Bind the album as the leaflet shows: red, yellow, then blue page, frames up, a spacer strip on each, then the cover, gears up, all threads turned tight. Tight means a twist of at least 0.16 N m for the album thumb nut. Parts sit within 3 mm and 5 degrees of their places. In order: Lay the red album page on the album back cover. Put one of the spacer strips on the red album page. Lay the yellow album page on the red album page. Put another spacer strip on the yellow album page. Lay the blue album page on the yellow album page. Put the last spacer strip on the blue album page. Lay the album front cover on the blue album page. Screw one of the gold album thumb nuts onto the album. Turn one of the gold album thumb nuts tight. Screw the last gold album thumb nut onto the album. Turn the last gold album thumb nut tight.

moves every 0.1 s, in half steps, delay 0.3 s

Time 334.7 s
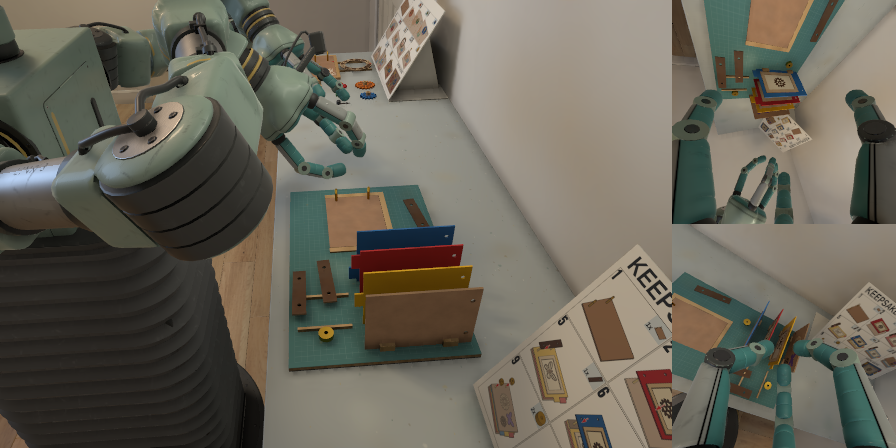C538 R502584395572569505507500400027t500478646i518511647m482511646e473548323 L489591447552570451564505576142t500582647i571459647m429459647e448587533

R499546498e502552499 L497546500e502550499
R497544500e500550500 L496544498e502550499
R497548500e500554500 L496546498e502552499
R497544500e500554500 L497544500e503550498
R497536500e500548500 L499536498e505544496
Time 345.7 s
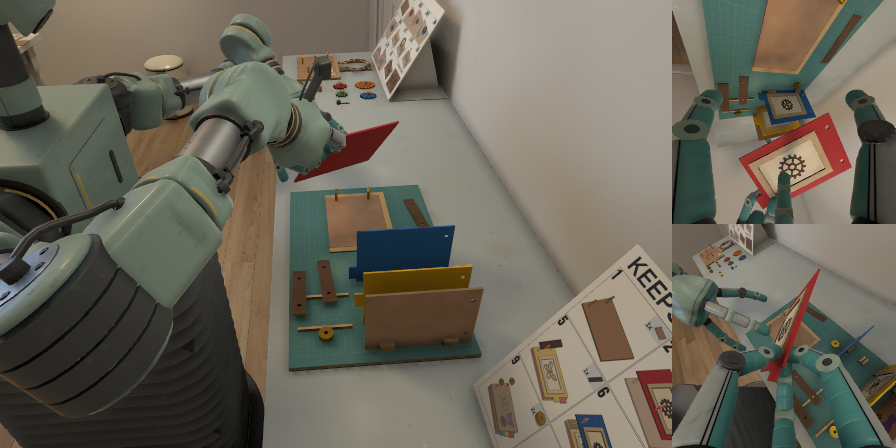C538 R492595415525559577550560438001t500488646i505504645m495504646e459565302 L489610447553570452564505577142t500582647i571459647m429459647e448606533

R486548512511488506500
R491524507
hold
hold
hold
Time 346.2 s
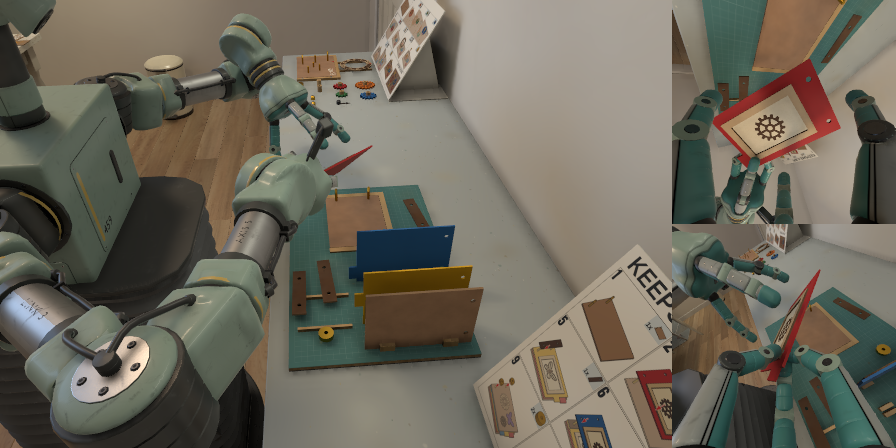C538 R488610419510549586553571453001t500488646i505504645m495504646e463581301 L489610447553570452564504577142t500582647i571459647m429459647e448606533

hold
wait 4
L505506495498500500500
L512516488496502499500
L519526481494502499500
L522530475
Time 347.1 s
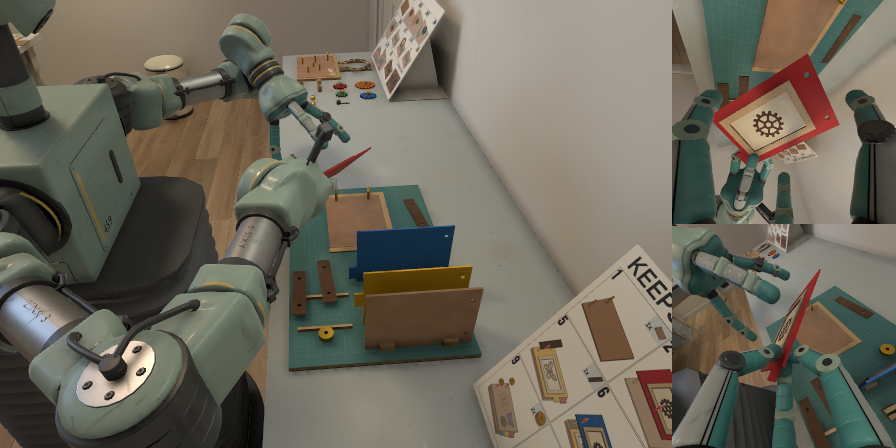C538 R488610419510549586553571453001t500488646i505504645m495504646e463581301 L489610447553570452564505577142t500582647i571459647m429459647e448606533

L520528477
L517522482
L510512489
hold
L498498498
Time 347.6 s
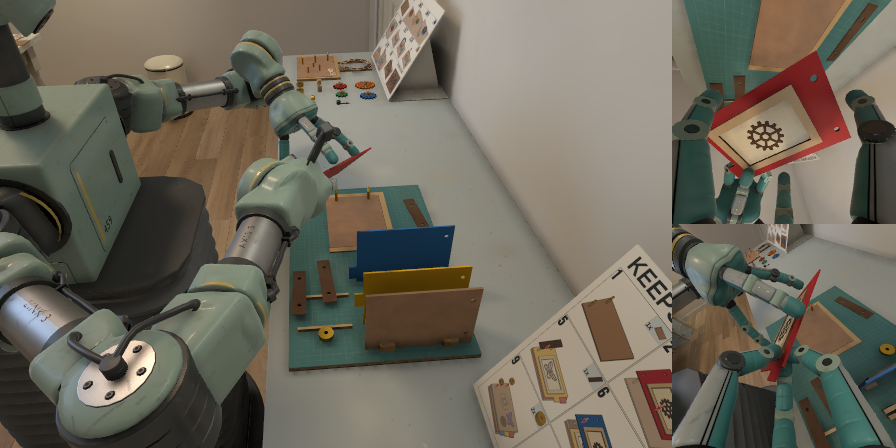C538 R488610419510549586553571453001t500488646i505504645m495504646e463581301 L494617442552569450564507576142t500582647i571459647m429459647e450612530

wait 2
Lt500495500i496503500m504503500
hold
Lt500495500i496502500m504502500
Lt500497500i496502500m504502500
Lt500497500i496502500m504502500
Lt500497500i496502500m504502500
Lt500500501i498501501m502501501
Lt500497501i493504502m507504502
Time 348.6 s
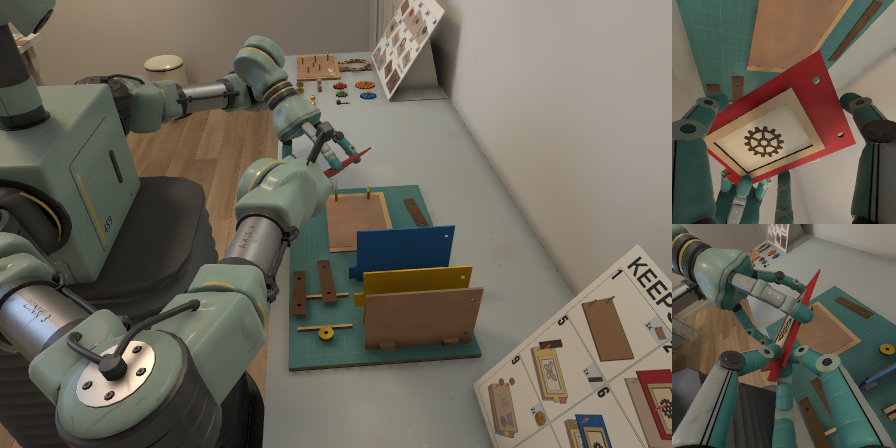C538 R488610419510549586553571453001t500488646i505504645m495504646e463581301 L495618441553569450564506576133t500575647i565463646m435463646e451613529

Lt500492502i488506503m512507503
Lt500491502i487507503m513507503
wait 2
Rt500512494i487492491m513492491
Rt500501500i499500500m501500500
Rt500499500i501501500m499501500
Rt500497500i502501500m498501500
Rt500497499i503501499m497501499
Rt500492499i508504500m491504499
Rt500492500i510505501m490505500
Rt500496500i509504501
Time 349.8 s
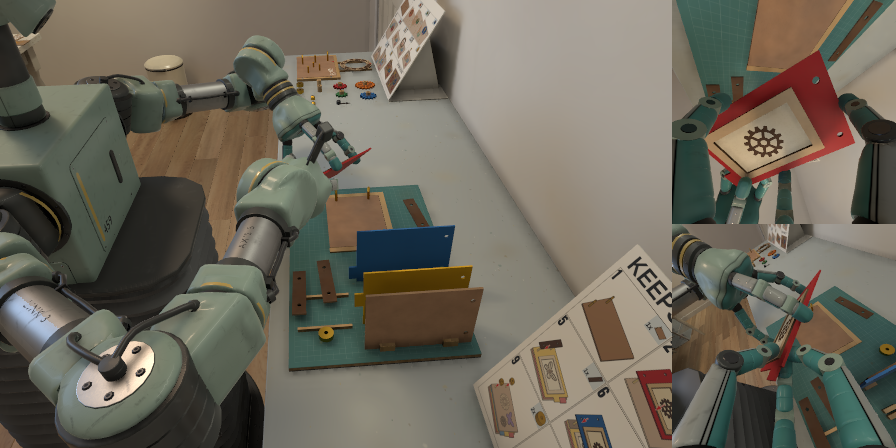C538 R488610419510549586553571454007t500484647i507506646m492506647e463581301 L495618441553569450564506576130t500574648i564465647m437465647e451613529

Ri506502501 Li487504503m513505503
Rt500501500m498501500
R497494493
R494490485m499500500
R495484469498502500500 L500500502501498504500
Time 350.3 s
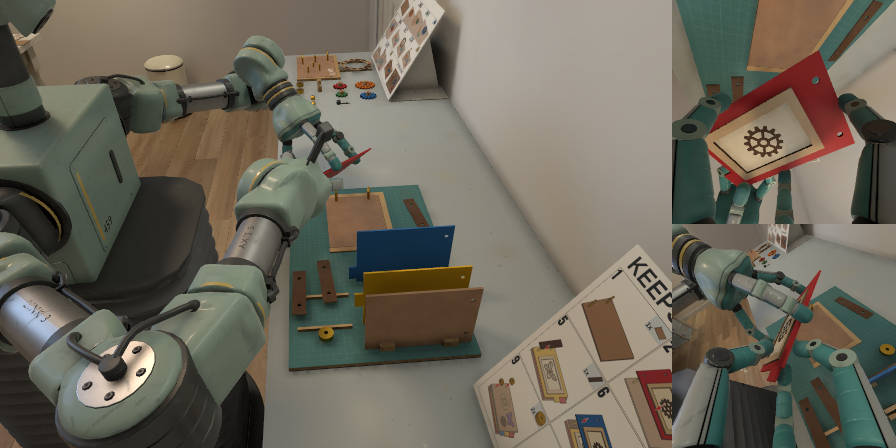C538 R488610419510549586553571454026t500478646i518511646m482511646e463581301 L495618441552569450564506576130t500573648i564464647m437464647e451613529

R497480451494506497500 L503504505503492509500
R505486440485516494500 L509512507506486515500
R513504437472526488500 L512522512511478524500
R523522439460536484500 L520532517513470532500
R529530440452544483500 L525542522518462541500
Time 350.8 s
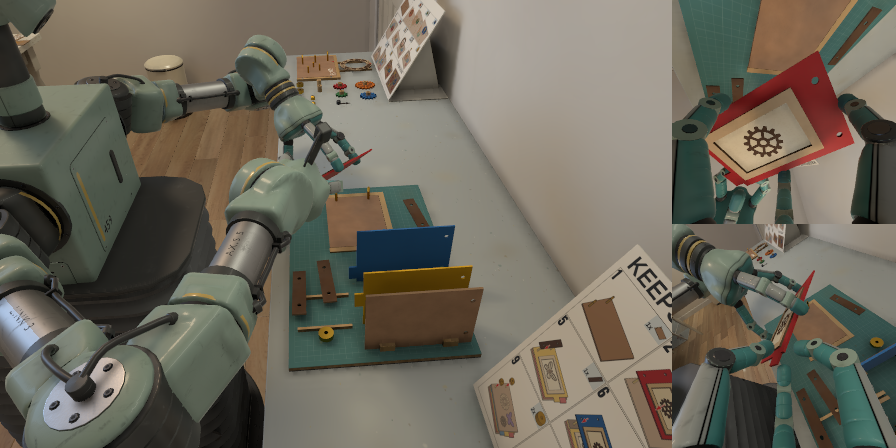C538 R488608411514552584552568449027t500479646i518511647m481511646e457580295 L496619442551572453561508579130t500573648i564464647m437464647e452612528

R533532440450548480500 L531548525519456547500
R535532441450548480500e510430542 L535550525521454550500
R535532441450546480500 L534550527523452550500
R535532443452544481500 L532550527523454550500
R530528450458540482500 L529546525519458545500
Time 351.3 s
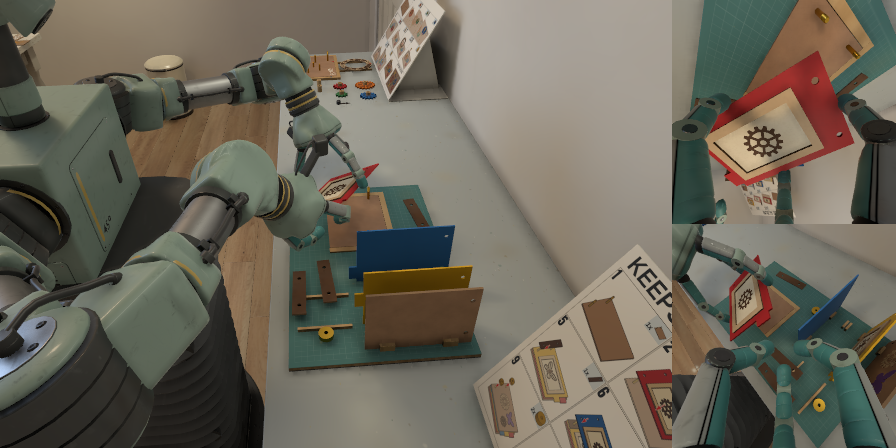C538 R496615397545572553537538416027t500479646i518511647m481511646e454566297 L502629448535591476532512594130t500573648i564464647m437464647e459605521

R525524457464536484500 L525540520516464539500
R517518468471528490500 L520530517514472528500
R509514477477520492500 L514520512509480520500
R504508484485512494500 L507512507506488513500
R501504492492506497500 L502504502
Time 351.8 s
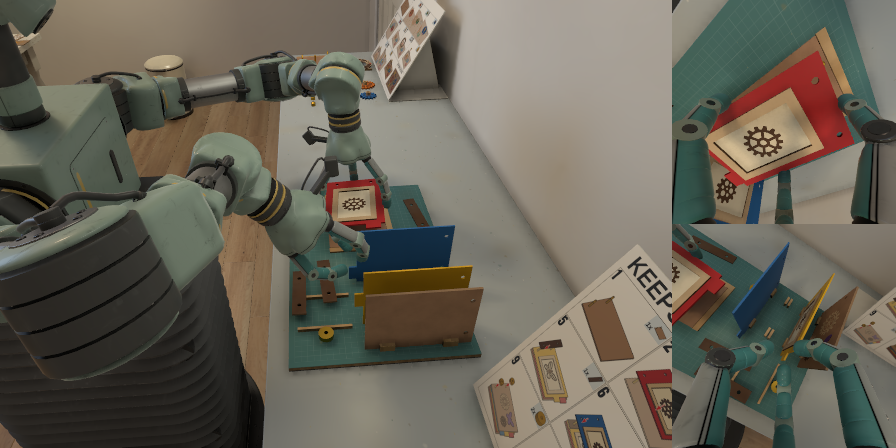C538 R504622385564575514513507401027t500479646i518511647m481511646e459555310 L508640453506600497499503600130t500573648i564464647m436464647e466600511

Lt500494501i486505502m514505502
R498498500
hold
hold
hold
hold
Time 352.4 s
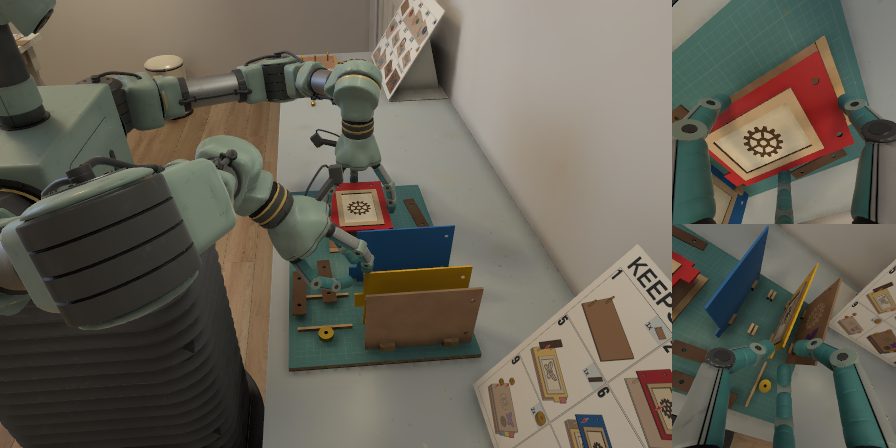C538 R505623382567574505507500400027t500479646i518511647m481511646e461553314 L509642454500600500493500600130t500573648i563464647m437464647e467599509

hold
hold
hold
hold
hold
hold
L498498502
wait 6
L495498507
L492500515
L491506517502500500500
L494510511
L495508505m515504503
hold
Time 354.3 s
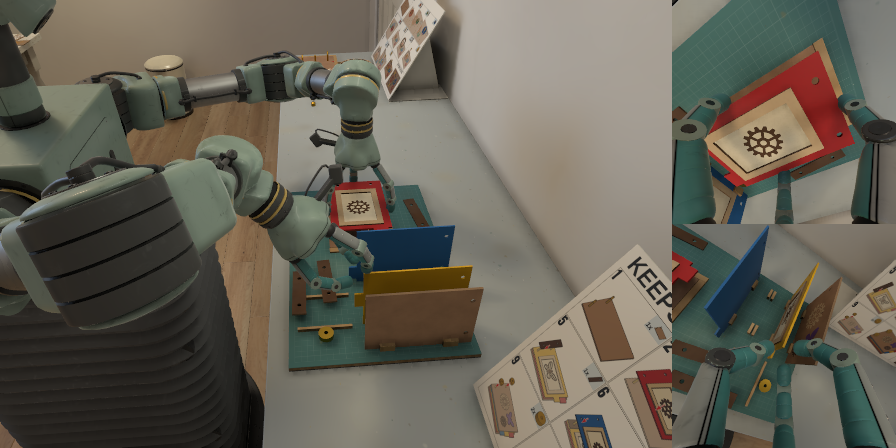C538 R505623382567574505507500400027t500479646i518511647m481511646e461553314 L508643456500600500493500600130t500573648i563464647m437464647e466599511

hold
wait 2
L498500500
L498504500500500498500
L498508500
L498510500
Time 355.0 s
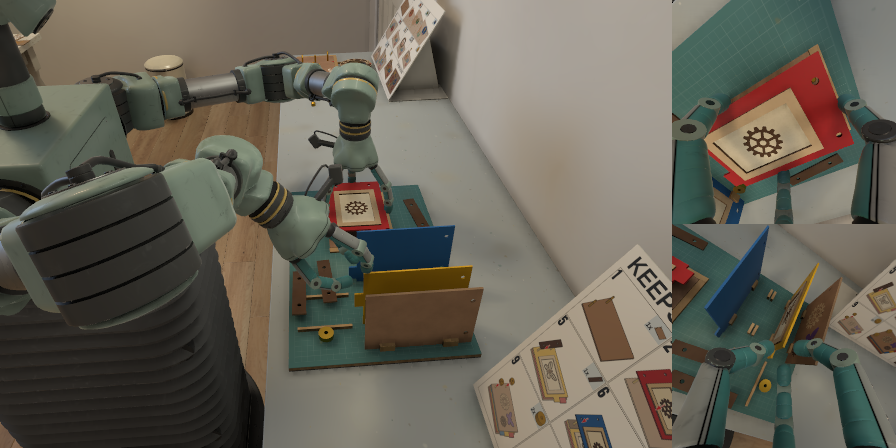C538 R505623382567574505507500400027t500479646i518511647m481511646e461553314 L508644457500600501493499600130t500573648i564464647m437463647e466600511

L498510502
L498512502t500495501i485505503
L498510500
L498510500
L498510500
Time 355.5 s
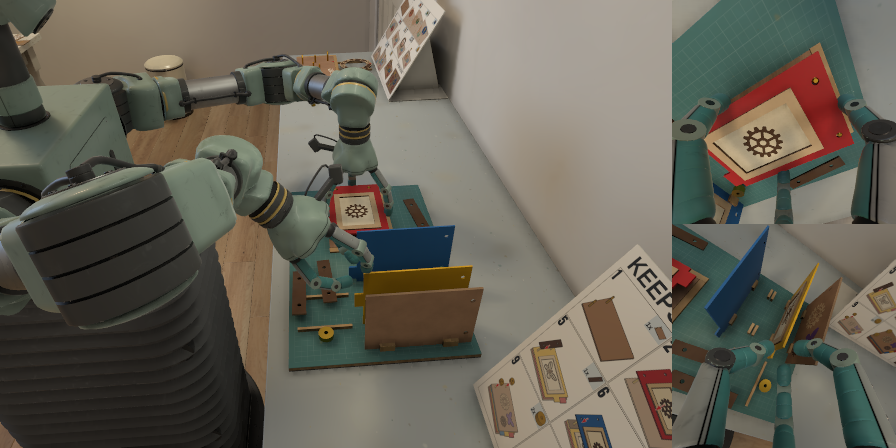C538 R505623382567574505507500400027t500479646i518511647m481511646e461553314 L508647457501600501493499600130t500573648i564464647m437463647e465602512

L498512500
L498512500
L498508500
hold
hold
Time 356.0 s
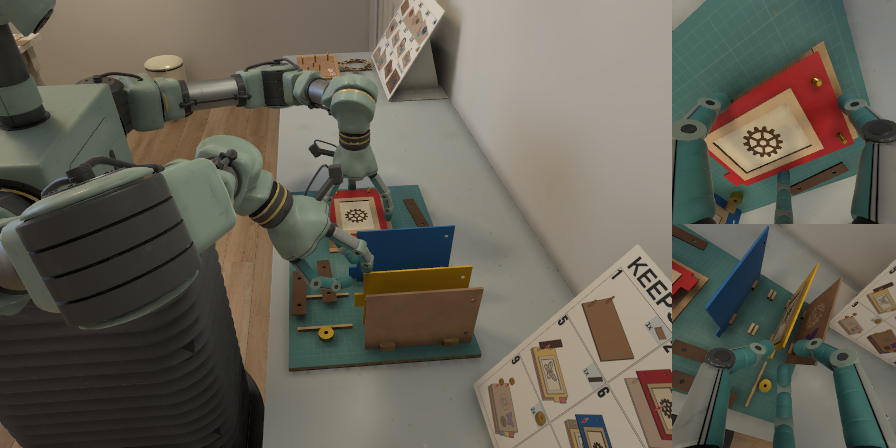C538 R505623382567574505507500400027t500479646i518511647m481511646e461553314 L508650457501600501493499600130t500573648i564464647m437463647e465604512

hold
L498496500t500497501i490503502m509504502
L498494500t500499500i498501500m502501500
L498492500t500501500i501499500m499499500
L498490500t500502500i502499500m498498500
L498484500t500504500i503498500m497498500
L498474500t500506500i504498501m496498501
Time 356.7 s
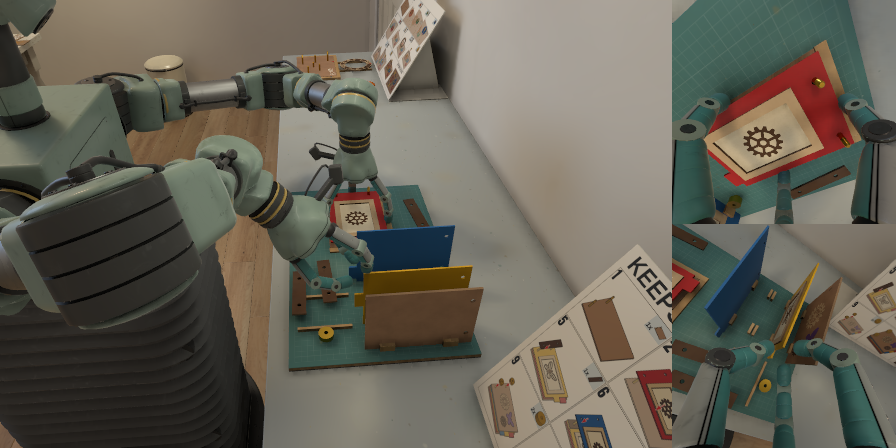C538 R505623382567574505507500400027t500479646i518511647m481511646e461553314 L508651457501600501493499600133t500574647i565463647m435463647e465604512

L496462501t500506499i504498500m496498500
L496454501i502498500
L498456502i501499500
L498464500
L498478500m499500500
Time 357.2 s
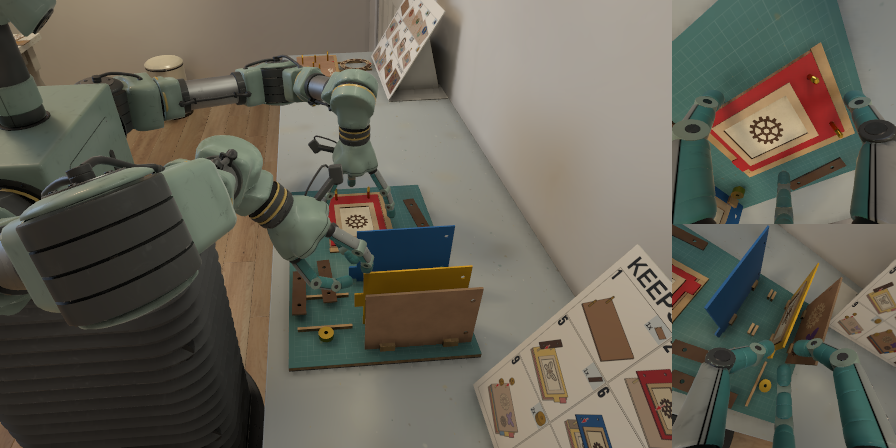C538 R505623382567574505507500400027t500479646i518511647m481511646e461553314 L508645457501600501493499600142t500581647i570460647m430459647e466600512

hold
hold
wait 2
L502498500500504498500t500491500i493504499m507504499
L506500499500508500500t500487500i490506499m510506499
L510500500500516500500t500489500i491505499m509505499
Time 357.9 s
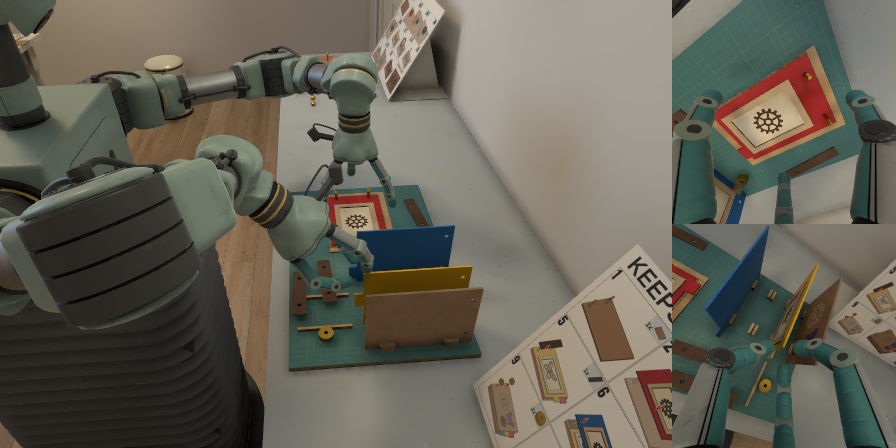C538 R505623382567574505507500400027t500479646i518511647m481511646e461553314 L508640457501600501493499600142t500582646i571459647m429459647e466597511

L514500498500522500500t500492500i491505500m510505500
L518502501500528500500t500494500i489506500m511506500
L522504499500532500500t500495500i489506500m511506500
L528504500500538500500t500495500i490506500m510506500
L533504499500544500500t500494500i490506500m510506500
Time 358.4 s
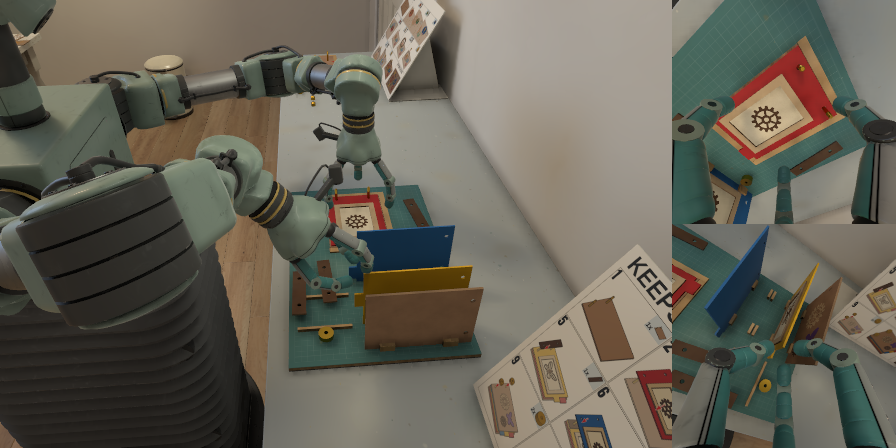C538 R505623382567574505507500400027t500479646i518511647m481511646e461553314 L510641457501600501506499600113t500566647i556468647m445468647e467596510

L536506499500550500500t500492500i490506500m510506500
L536506499500554498500t500491500i490506497m510506497
L538506500500556498500t500491500i490506493m510506493
L540506500500556498500t500491500i489506489m511506489
L541506498500554500500t500491499i489506489m511506489
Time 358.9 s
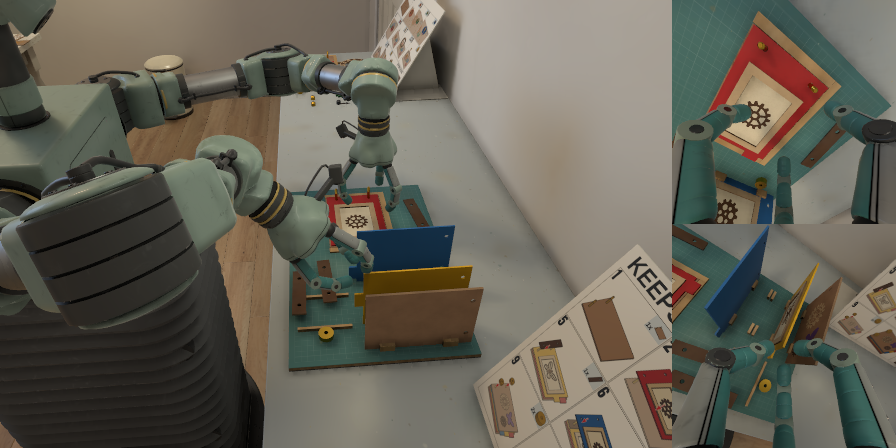C538 R505623382567574505507500400027t500479646i518511647m481511646e461553314 L518643457500600500540499591082t500555647i540477646m460477646e469594506

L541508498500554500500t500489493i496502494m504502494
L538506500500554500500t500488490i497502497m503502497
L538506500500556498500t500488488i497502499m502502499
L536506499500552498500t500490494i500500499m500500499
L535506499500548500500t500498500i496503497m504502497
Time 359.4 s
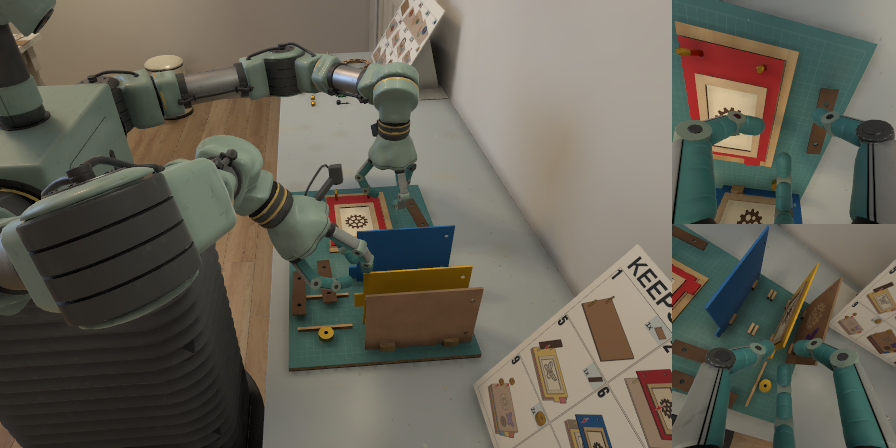C538 R505623382567574505507500400027t500479646i518511647m481511646e461553314 L528645457500600500575500566052t500538641i527484634m473484634e471591499

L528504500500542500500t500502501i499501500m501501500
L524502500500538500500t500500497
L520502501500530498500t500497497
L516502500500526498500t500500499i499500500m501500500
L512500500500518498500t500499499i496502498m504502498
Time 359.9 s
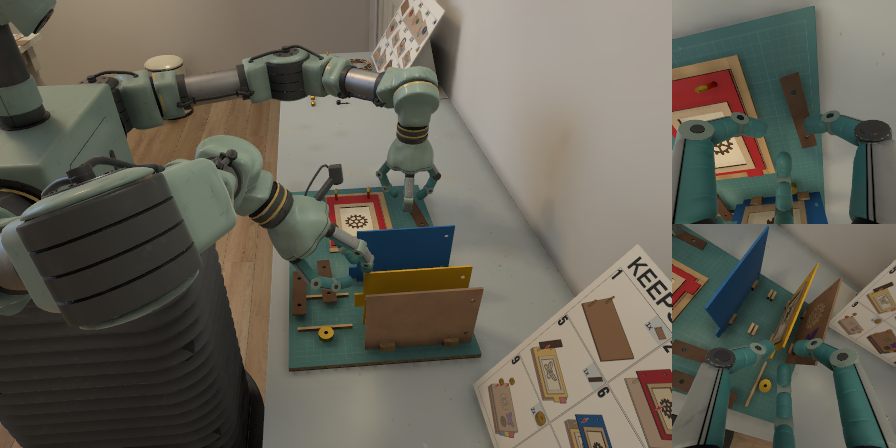C538 R505623382567574505507500400027t500479646i518511647m481511646e461553314 L536647457500600500594500535043t500532635i525486632m475486632e474590491

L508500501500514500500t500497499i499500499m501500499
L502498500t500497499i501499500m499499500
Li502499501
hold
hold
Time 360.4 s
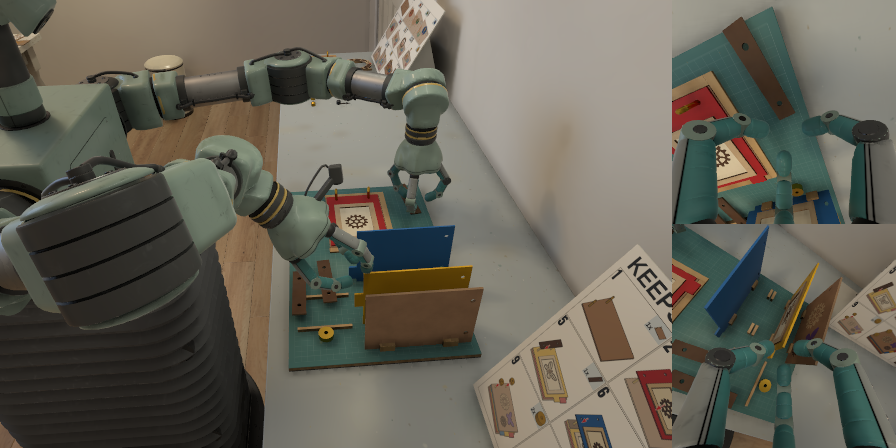C538 R505623382567574505507500400027t500479646i518511647m481511646e461553314 L539647457500600500598500520039t500528632i523486632m477487632e475590487

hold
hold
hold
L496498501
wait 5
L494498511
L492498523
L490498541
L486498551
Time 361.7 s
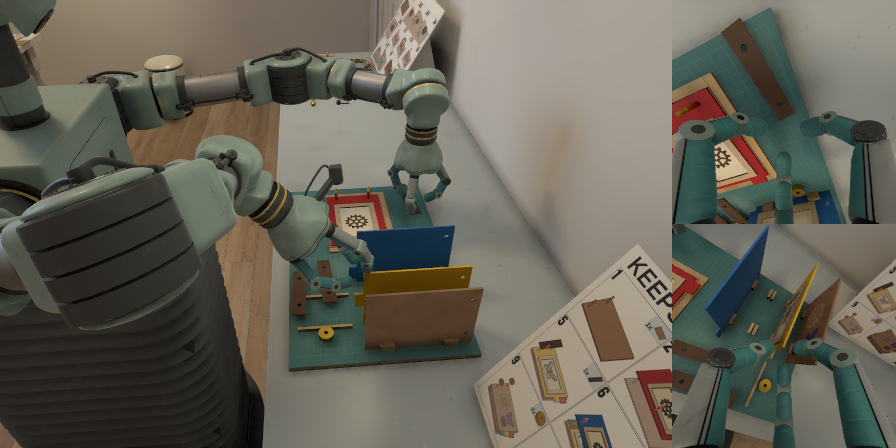C538 R505623382567574505507500400027t500479646i518511647m481511646e461553314 L539647457500600500598500520040t500528632i524486633m475486632e475590488

L485496556500502500500
L486496554
L489496545
L491498533e493510517
L493498517
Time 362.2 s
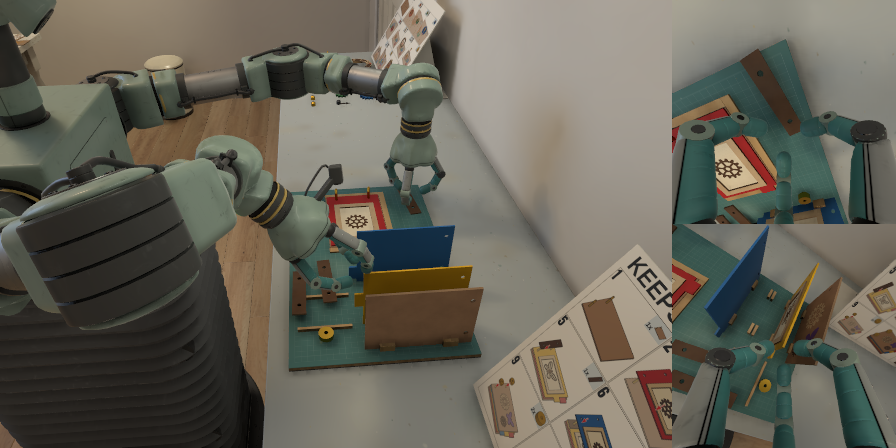C538 R505623382567574505507500400027t500479646i518511647m481511646e461553314 L537647466500600500598500520040t500528632i524486633m475486632e472590497

hold
hold
hold
hold
hold
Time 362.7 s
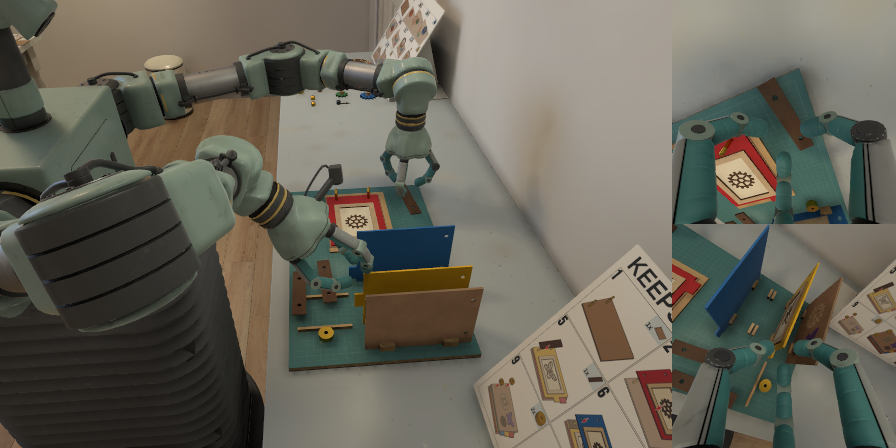C538 R505623382567574505508500400027t500479646i518511647m481511646e461553314 L536647472500600500598500519040t500528632i524486633m475486632e471590501

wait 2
L498508500
L498518500
L498530500
L498536500498500500500
L496534499
L496526499
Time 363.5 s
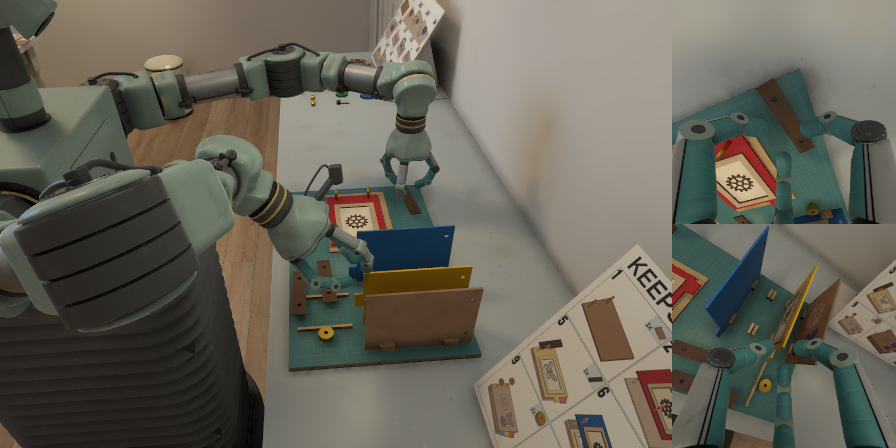C538 R505623382567574505507500400027t500479646i518511647m481511646e461553314 L536651472500600500598500520040t500528632i524486633m475486632e471592500

L496512499
L498504500
hold
hold
hold
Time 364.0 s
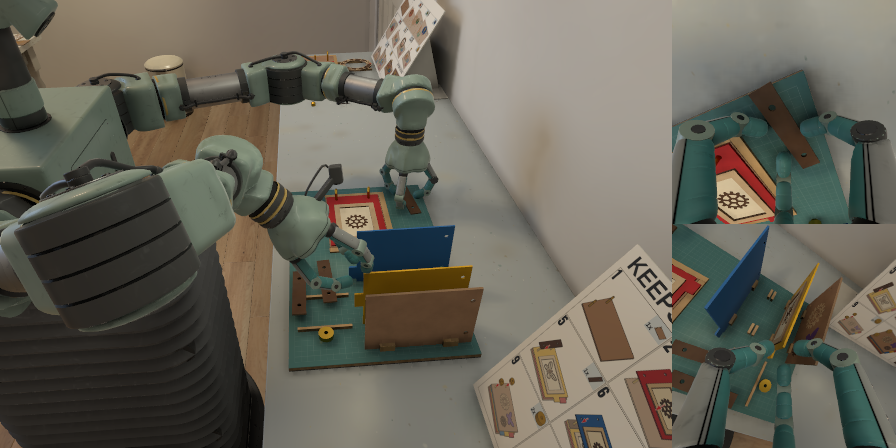C538 R505623382567574505507500400027t500479646i518511647m481511646e461553314 L536656472500600499598500520040t500528632i524486632m475486632e471596501

Lt500495500i496502500m504502500
hold
Li496502500m504502500
Lt500497500i496503500m504503500
Lt500502500i499501500m504503500
Li501500500m504503500
Li501500500m504503500
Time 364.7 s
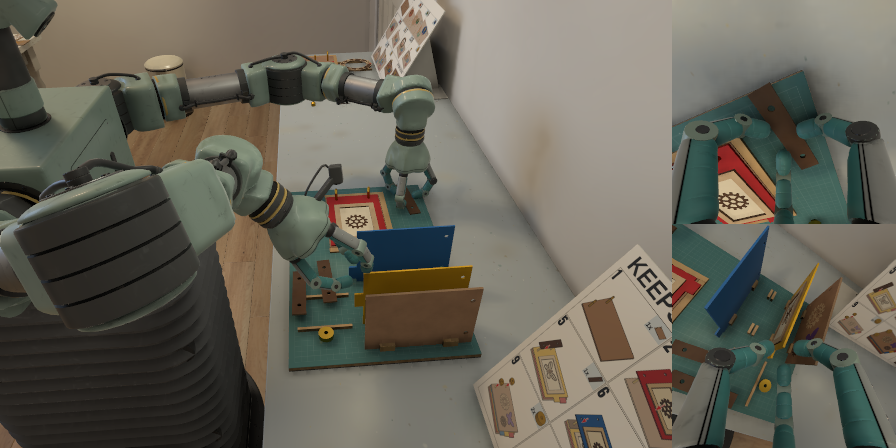C538 R505623382567574505507500400027t500479646i518511647m481511646e461553314 L536656472500600499598500520032t500523633i521488633m479487633e471596501

L498500500t500499500i499500500m500501500
Lt500497499i496502498m502502498
Lt500496498i495503497m504503497
hold
Lt500496499i497503499
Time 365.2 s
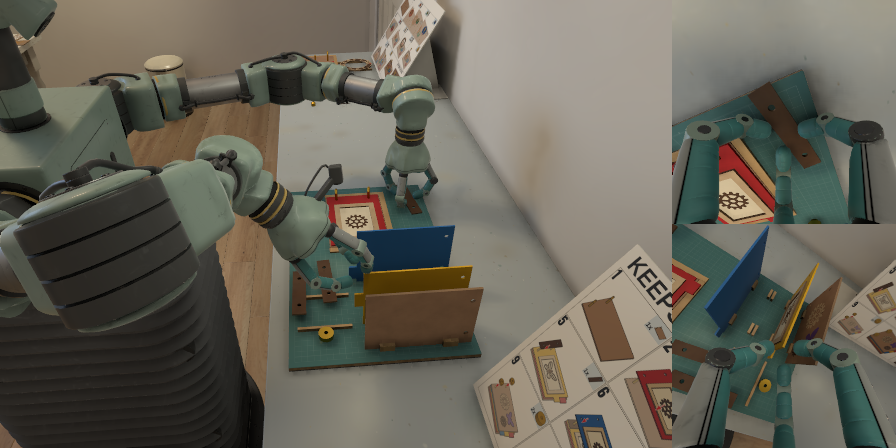C538 R505623382567574505507500400027t500479646i518511647m481511646e461553314 L536656472500600499598500520029t500525632i519488632m483489633e471596501

L496498501
Lm501504498
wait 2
L498490500
L496478499
L496462499
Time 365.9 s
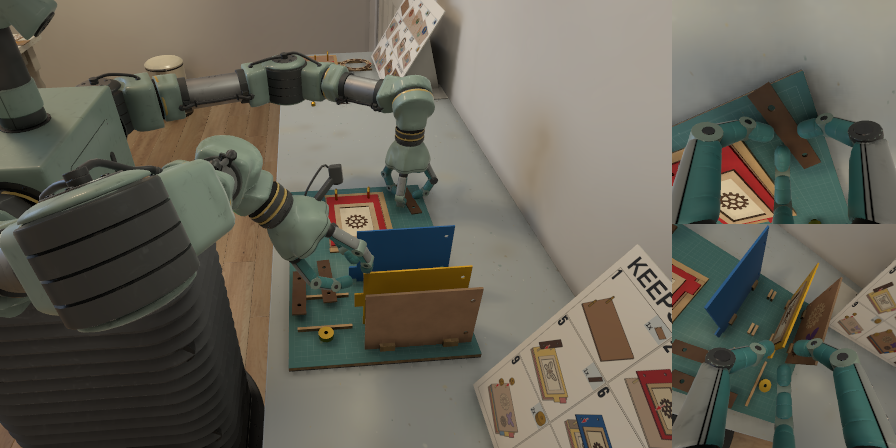C538 R505623382567574505507500400027t500479646i518511647m481511646e461553314 L536656472500600499598500519026t500525632i516489631m485489632e471596501

L494450499500498500500t500495497i500503499m500504499
L486440498500484500500
L474442496500466500500
L458454494500442500500
L445474490500426502500
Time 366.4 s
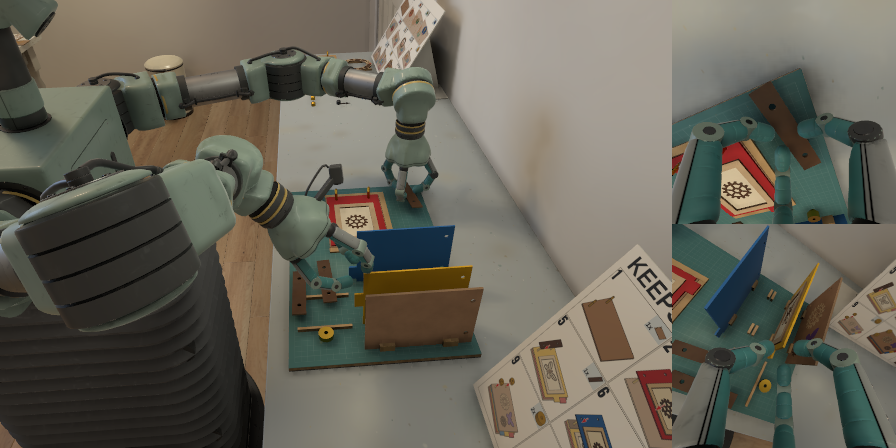C538 R505623382567574505507500400027t500479646i518511647m481511646e461553314 L536650472500600499598500521025t500525633i516489631m485490631e471591501

L437486489500414502500i501503500m499504500
L433490488500410502500
L433490488502408500500
L433490488502408502500
L435490488500410502500
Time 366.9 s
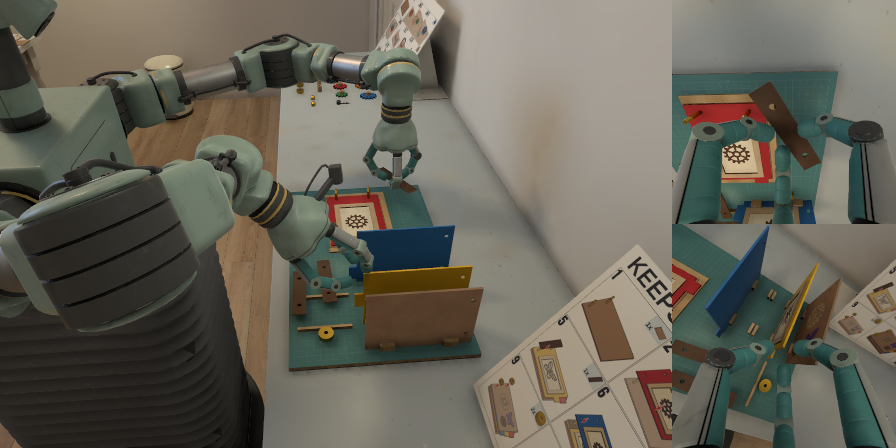C538 R505623382567574505507500400027t500479646i518511647m481511646e461553314 L526643470500600500576500565025t500525633i516489631m485490631e466590510

L439490489500414502500e489528521
L445496490500424502500
L455502491500438502500
L471512494500462500500
L486520498500482500500
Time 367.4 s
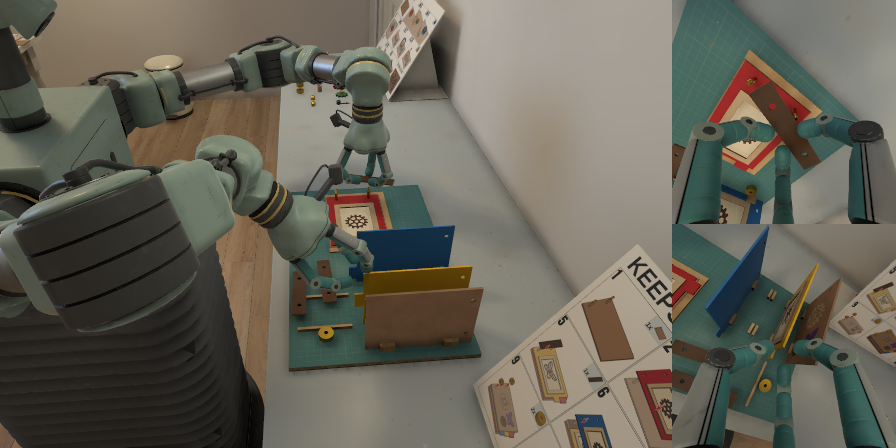C538 R505623382566575505507500400027t500479646i518511647m481511646e460553314 L511641467500600500516500599025t500525633i516489632m485490632e463595517

L494518499
L498508500
hold
hold
hold
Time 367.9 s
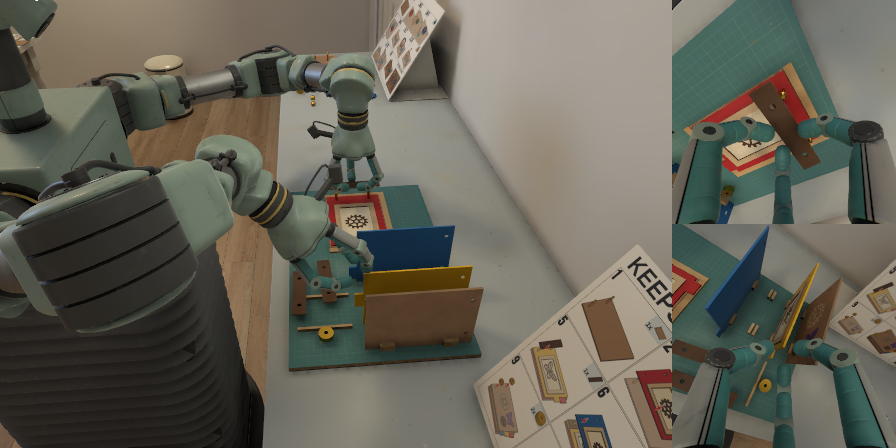C538 R505623382567574505507500400027t500479646i518511647m481511646e460553314 L507644466500600500493500600025t500525633i516489632m485490632e462599518

hold
hold
L500498498
hold
hold
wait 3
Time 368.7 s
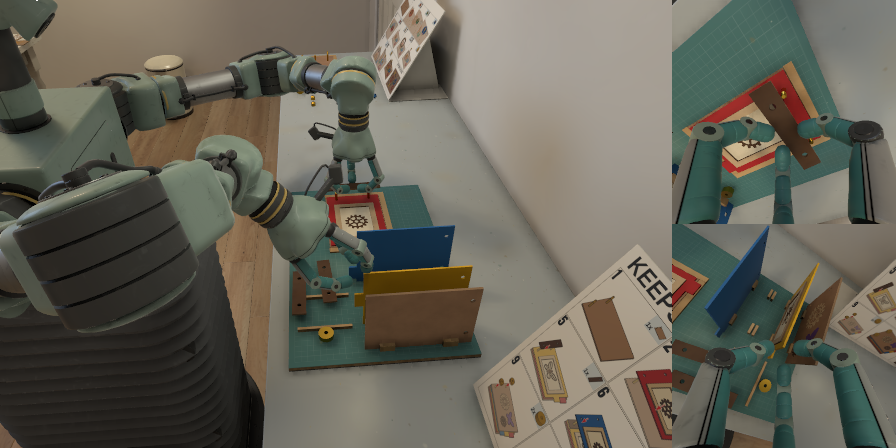C538 R505623382567574505507500400027t500479646i518511647m481511646e460553314 L507644466499600500493500600025t500525633i516489632m485490632e462599518

hold
R506506501 L497498510506500501500
R514516500 L497500518512500502500
R524526502498502500500 L497504518512500502500
R528532502 L498508512510500501500
R526528502 L497508506
R520522501
R510512500
hold
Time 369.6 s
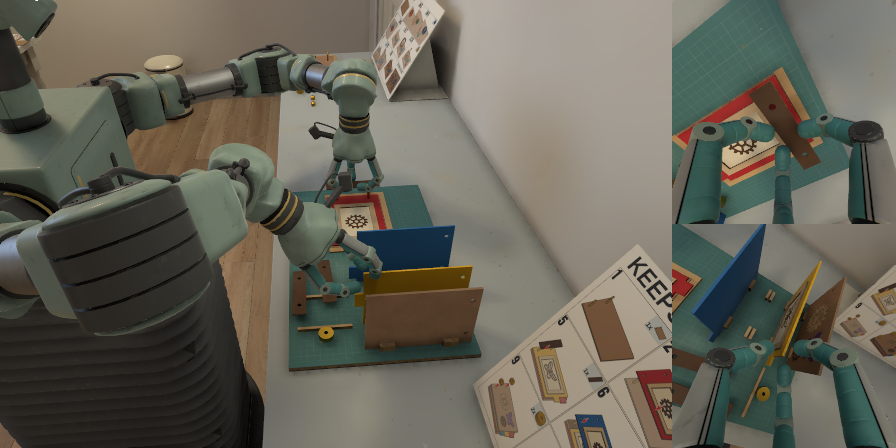C538 R509628383566575504507499400027t500479646i518511647m481511646e464557316 L507646469498600507493493600025t500525633i516489632m485490632e462597517

hold
hold
hold
L498500500
L498504500
L498508500500502502500
